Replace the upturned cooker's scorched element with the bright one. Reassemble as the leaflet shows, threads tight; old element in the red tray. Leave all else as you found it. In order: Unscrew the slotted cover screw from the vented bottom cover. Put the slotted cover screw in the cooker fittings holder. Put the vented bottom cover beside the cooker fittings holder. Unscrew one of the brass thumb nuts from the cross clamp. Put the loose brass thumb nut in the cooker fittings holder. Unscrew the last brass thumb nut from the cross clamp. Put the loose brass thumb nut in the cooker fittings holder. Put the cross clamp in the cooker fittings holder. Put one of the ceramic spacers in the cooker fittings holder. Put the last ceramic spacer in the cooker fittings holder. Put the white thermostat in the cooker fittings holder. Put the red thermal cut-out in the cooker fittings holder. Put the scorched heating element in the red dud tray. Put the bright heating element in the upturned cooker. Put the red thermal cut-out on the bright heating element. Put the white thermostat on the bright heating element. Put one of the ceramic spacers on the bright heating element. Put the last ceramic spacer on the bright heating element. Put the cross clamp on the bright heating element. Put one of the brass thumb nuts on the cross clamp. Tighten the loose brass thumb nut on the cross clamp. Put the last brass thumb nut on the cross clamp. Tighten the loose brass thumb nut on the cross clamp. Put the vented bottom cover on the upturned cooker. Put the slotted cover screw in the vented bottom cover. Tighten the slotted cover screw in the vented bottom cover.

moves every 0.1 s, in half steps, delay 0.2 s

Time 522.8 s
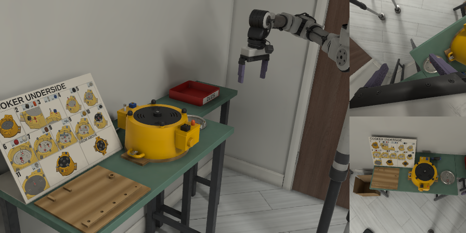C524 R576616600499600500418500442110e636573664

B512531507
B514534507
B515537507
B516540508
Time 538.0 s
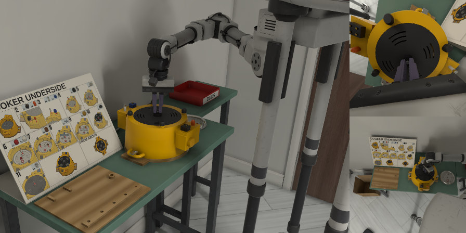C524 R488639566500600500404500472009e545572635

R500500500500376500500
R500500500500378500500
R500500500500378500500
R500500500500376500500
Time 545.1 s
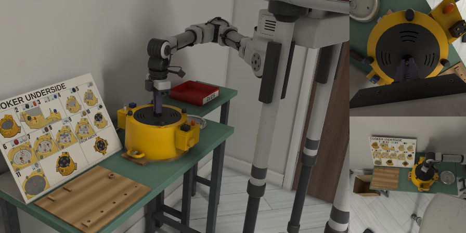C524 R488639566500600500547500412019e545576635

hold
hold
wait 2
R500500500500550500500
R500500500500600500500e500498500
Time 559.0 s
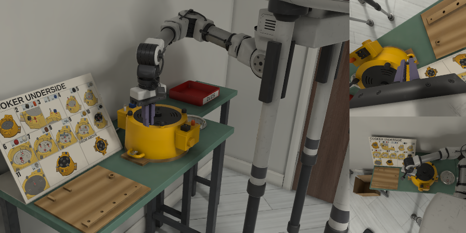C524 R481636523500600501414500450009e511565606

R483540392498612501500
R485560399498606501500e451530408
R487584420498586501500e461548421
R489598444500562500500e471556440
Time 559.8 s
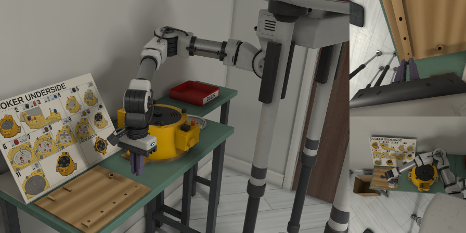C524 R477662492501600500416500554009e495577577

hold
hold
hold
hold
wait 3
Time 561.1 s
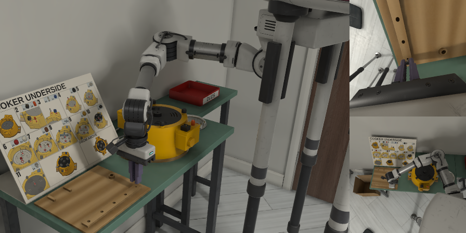C524 R476667492500600500416500554009e494580576

R501506502
hold
R500504500
R500504500
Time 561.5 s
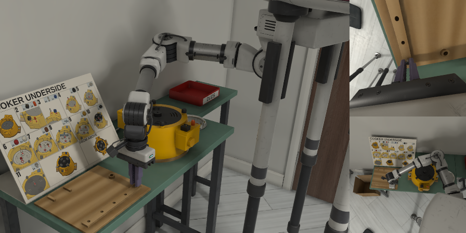C524 R476669492500600500416500554009e494581576

R500504500
hold
hold
hold
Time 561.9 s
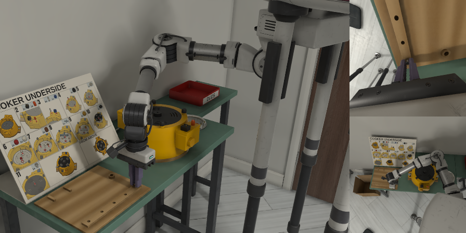C524 R476669492500600500416500554009e494581576

R500504500
R500508500
hold
hold
hold
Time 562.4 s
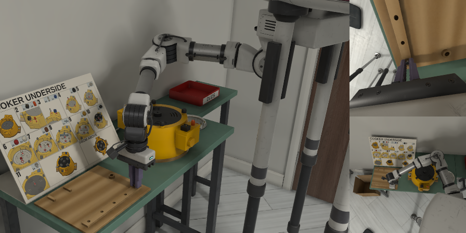C524 R476671492500600500416500554009e494582576

R500502500
hold
hold
R500502500500500500510
R500502500500500500508
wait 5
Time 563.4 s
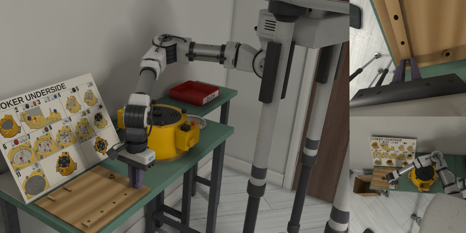C524 R476671492500600500416500554017e494582576

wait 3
R500476500
R501448502
R503418514
R508400530499500498525
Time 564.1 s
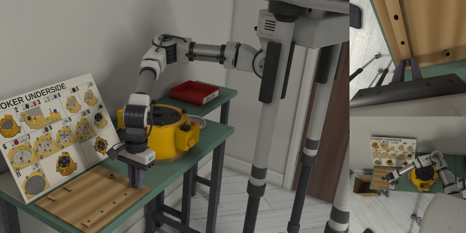C524 R476668492500600500416500554017e494579577

R510398559
R514410586
R518432609
R521452623502500499500
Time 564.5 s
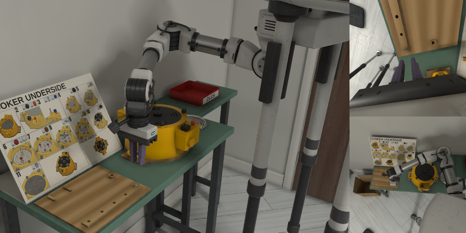C524 R477650499500600500416500554024e498570584

R522468630
R522474630
R522478630
R522478630
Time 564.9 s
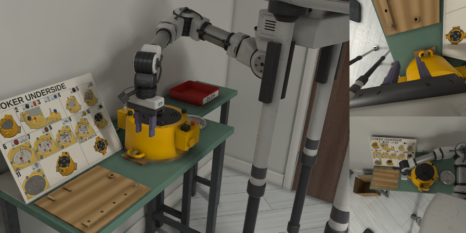C524 R481637527500600500416500554042e517561612

R522480630
R521484623
R515496597
R511506565
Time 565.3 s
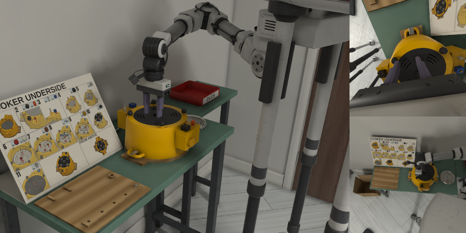C524 R486633554500600500416500554042e539560629

R504506532
hold
R500500500
hold
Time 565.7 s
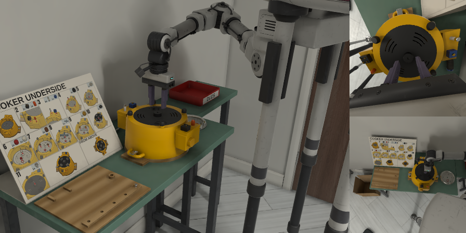C524 R488633566500600500416500554042e547560633

hold
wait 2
R500520500
R500538500
R500542500
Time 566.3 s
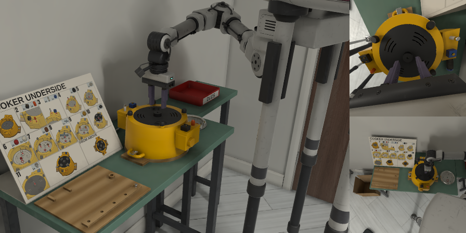C524 R488634566500600500416500554042e546561633

R500532500
R500518500
R500506500
hold
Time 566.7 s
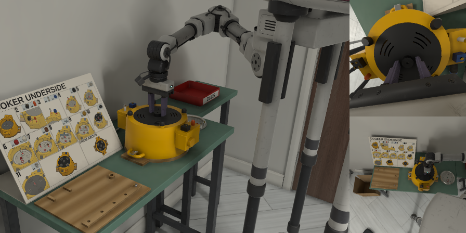C524 R488641566500600500416500554042e545564633

R500500500500500500460
R500500500500500500460
R500500500500500500460
hold
R500500500500500500463
hold
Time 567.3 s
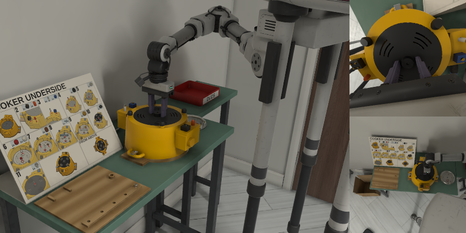C524 R488641566500600500416500554030e545564633

hold
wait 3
R500478500
R500454496
R492432482
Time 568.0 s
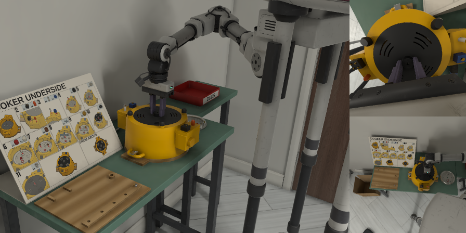C524 R488640566500600500416500554029e545563633

R481430462
R462452427
R446482400
R439500383
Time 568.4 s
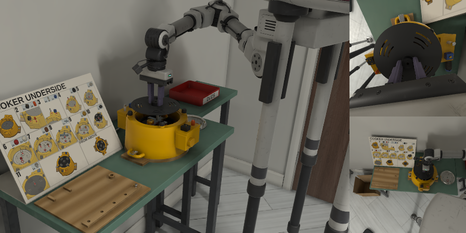C524 R484627558500600500416500554029e539557628

R437504379
R437506379
R435508380
R435508380
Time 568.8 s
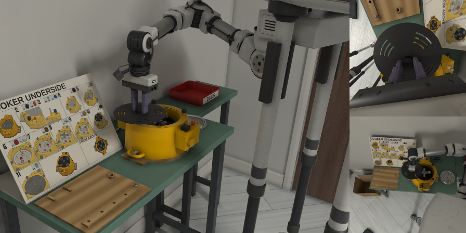C524 R471628533501600500416501554029e516557610

R435506380
R438506381
R436506382497500504500
R435508380
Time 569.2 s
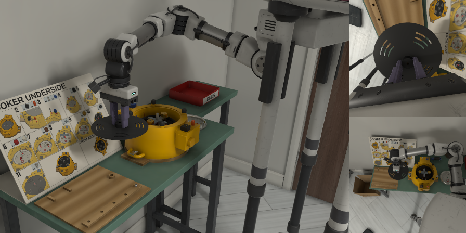C524 R458630508501600501416501554029e500561586

R435510380
R437526384
R440546394
R450576411
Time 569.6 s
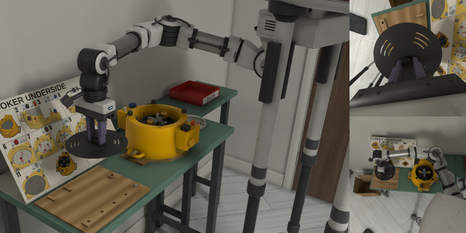C524 R445633483501600500416500554029e493567559

R459600431
R471616457
R482618476
R490598490
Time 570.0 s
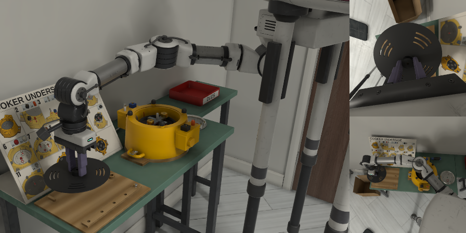C524 R437652468501600501416500554029e492580537

R495570498498500501500
R497542502
R499526503
hold
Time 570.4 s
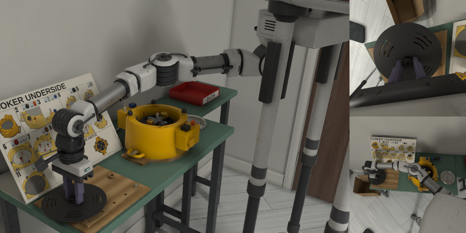C524 R436668467500600500416500554029e493589533

hold
R498500501
hold
hold
R500500500
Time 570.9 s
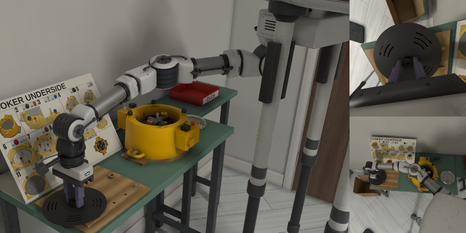C524 R436670467500600500416500554029e493590533

hold
R500502500
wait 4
R500502500
hold
hold
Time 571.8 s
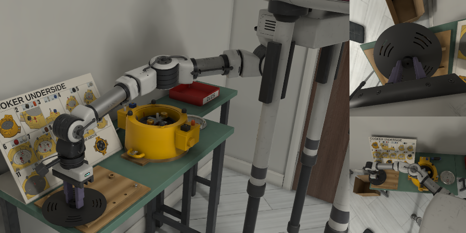C524 R436670467500600500416500554029e494590533

R500502500498502501513
hold
R500502500499500498500
hold
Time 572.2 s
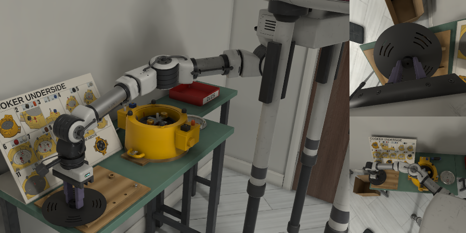C524 R436670467499600500416499555029e493590533

R500500500
hold
hold
hold
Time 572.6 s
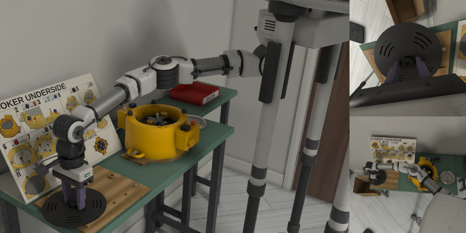C524 R436671467501600500416500555042e494590533

R500476500
R502448503500502500500
R507416512500510500500
R517400527500522500489
R531400556500544500500
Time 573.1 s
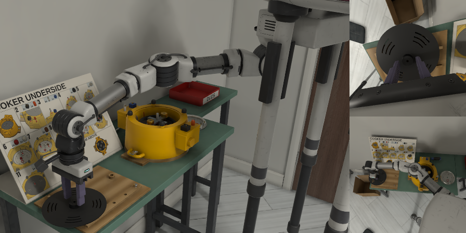C524 R436665467500600500417500555042e493588535

R544416583501564497500
R552442606501582497500
R558466616501592497500
R564482622501598497500
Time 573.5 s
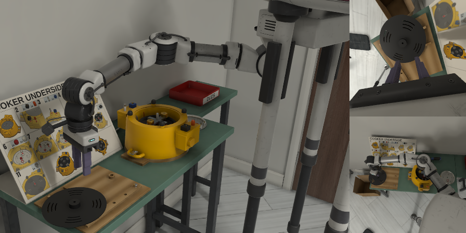C524 R441646478499600500436500577031e492574552

R564486622500598496500
R564488622500598496500
R562488623501598497500
R564488622501598497500
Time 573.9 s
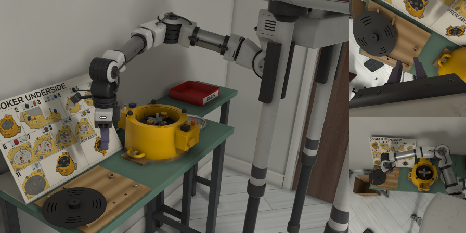C524 R455639505499600500507500600031e500560585

R564488622501598497500e574484612
R563488621499600498500e582496610
R561490622499598498500e590510608
R558494616501594497500e595506596
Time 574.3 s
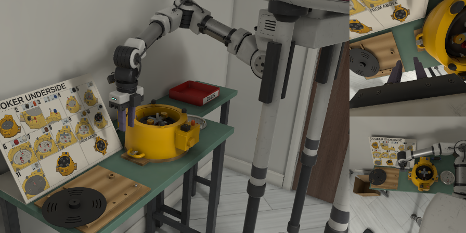C524 R469636530499600500570501571031e516555608

R555504607501588497500e590500575
R539520579501564497500
R525528548500538500500
R512522521500518500500
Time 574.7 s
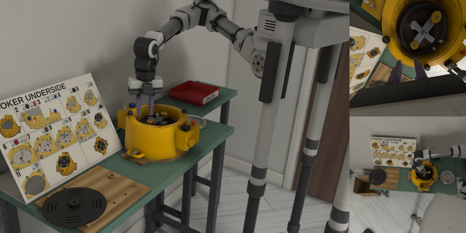C524 R480635553499600500599501514031e534555624

hold
hold
hold
hold
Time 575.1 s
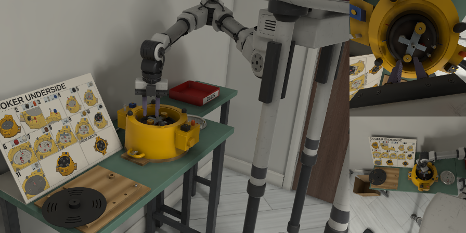C524 R483639557499600500600501502031e536556626

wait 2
R497516499500510500500
R497530499500520500500
R497536499499518498500
R498530501500508500469
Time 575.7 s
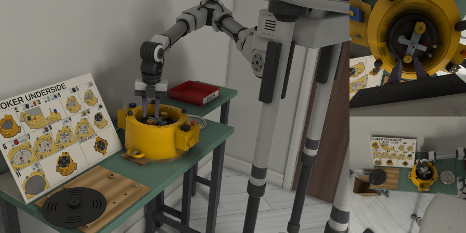C524 R482641557500600500600500498031e536556626

R500518500
hold
hold
hold
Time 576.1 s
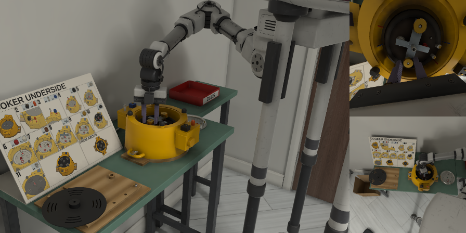C524 R482646557500600500600500492031e534558626

R498500501500500500500
R498500501500492500500
R498500501500452500500
R498500501500406500500
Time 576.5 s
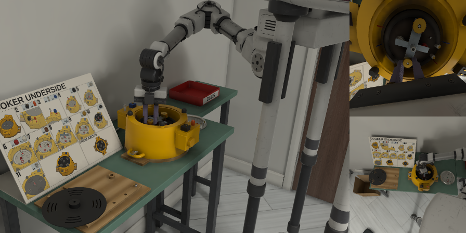C524 R483646557500600500600500494023e534558626

R498500501500380500500
R498500501500376500500
R498500501500376500500
R498500501500376500500
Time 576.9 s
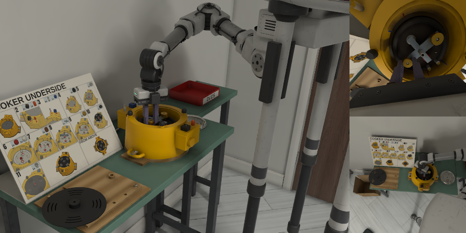C524 R483646557500600500583500555023e534561626

R498500501500374500500
R498500501500374500500
R498500501500376500500
R497500499500376500500
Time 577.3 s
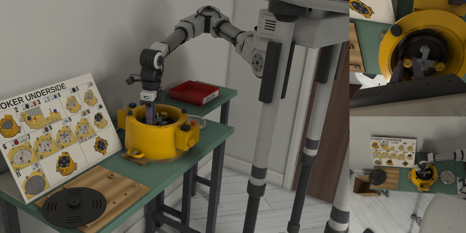C524 R483646557500600500509500600023e534564627

R497500499500376500500
R497500499500376500500
R497500499500376500500
R497500499500374500500
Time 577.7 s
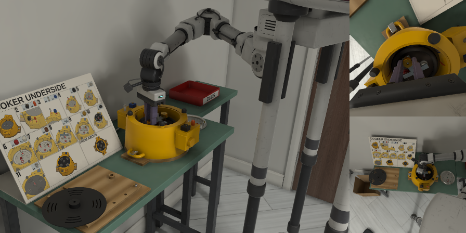C524 R483646557500600500422500562023e534567628

R497500499500374500500
R497500499499376498500
R497500499499376498500
R497500499500376500500
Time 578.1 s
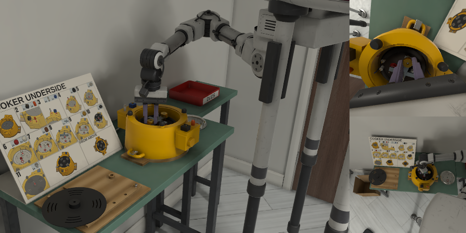C524 R483646557500600500401500489023e534568628

R497500499500376500500
R498500501500376500500
R498500501500374500500
R498500501500374500500
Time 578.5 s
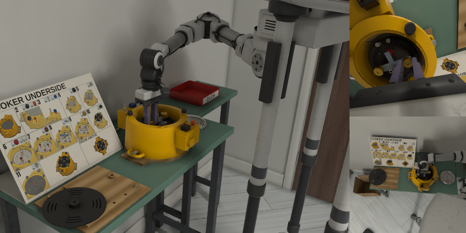C524 R482646557500600500455500410023e534570629

R498500501500376500500
R498500501500384500510
R498500501500424500507
hold
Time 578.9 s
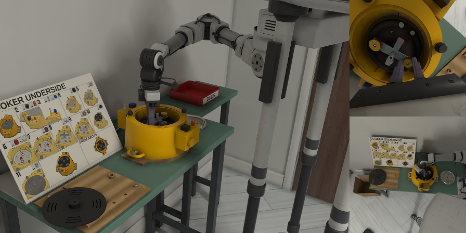C524 R482646557500600500540500408023e534572629

hold
hold
hold
hold
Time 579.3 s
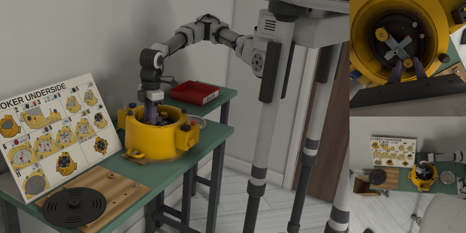C524 R482646557500600500551500414030e534572629

hold
R500500500500548500500
R500500500500598500500
R500500500500620500500
R499500498500622500500
R499500498500622500500
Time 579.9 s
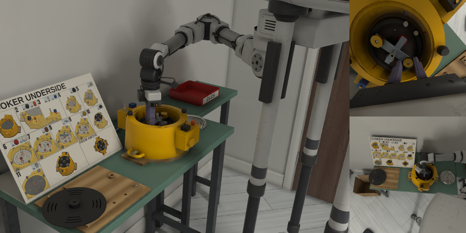C524 R482646557500600500509500400030e534571629

R502500499500622500500
R503500501500624500500
R500500500500624500500e500498500
R498500501500622500500
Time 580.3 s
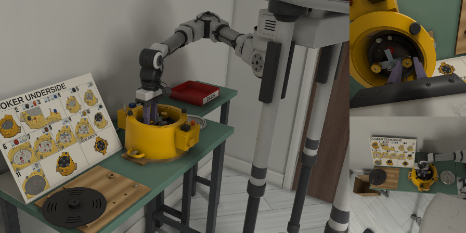C524 R482646557500600500429500429030e534568628

R500500500500622500500
R500500500500622500500
R500500500500622500500
R500500500500624500500
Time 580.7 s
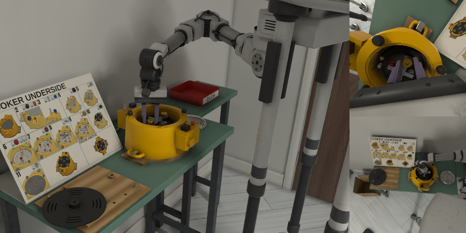C524 R482646557500600500401500511030e534567628

R500500500500624500500
R500500500500622500500e503492501
R500500500500622500500
R500500500500622500500
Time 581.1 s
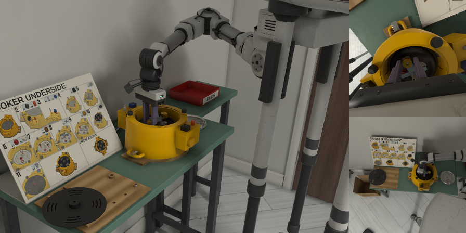C524 R482646557500600500437500578030e534565628

R500500500500622500500e497492495
R500500500500624500500
R500500500500624500500
R500500500502622499500
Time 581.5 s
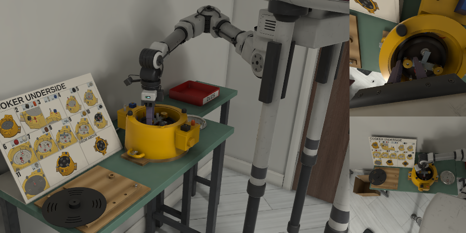C524 R482646557500600500531500595030e534563627

R500500500502622499500
R500500500500622500500e500488496
R500500500500614500469
R500500500500574500500
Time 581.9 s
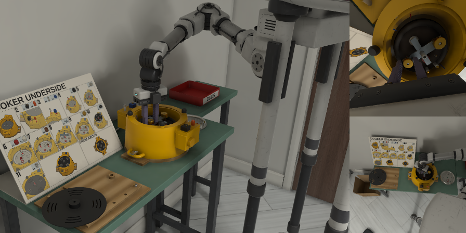C524 R482646557500600500589500546030e534560626

R500498500500530500500
hold
R500500500
hold
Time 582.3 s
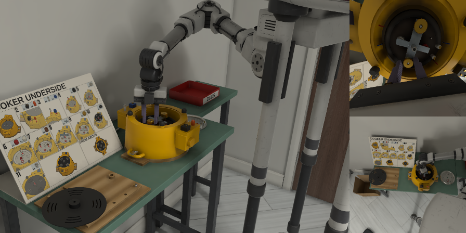C524 R483646557500600500600500493025e534558625

hold
hold
R498500501500450500500
R498500501500400500500
R498500501500376500500
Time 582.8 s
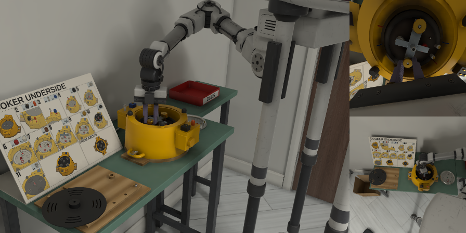C524 R483646557500600500600500496023e534558625

R498500501500376500500
R498500501500376500500
R498500501500374500500
R498500501500374500500
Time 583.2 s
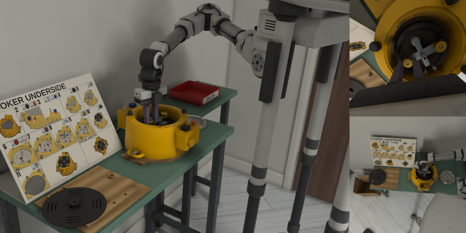C524 R483646557500600500560500580023e534562627

R498500501500376500500
R498500501500376500500
R498500501500374500500
R498500501500374500500
